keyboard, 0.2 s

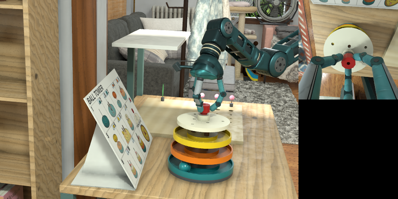R 182 372 1283, 0 100 0, 56 0 83, 31, tips 0 -24 151, 20 12 152, -21 12 152. Base. Camera 585, 1 27 96, 100 -3 0

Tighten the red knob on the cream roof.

> f1 q11 z2 thumb 0 -2 1 index 2 1 1 middle -3 2 1
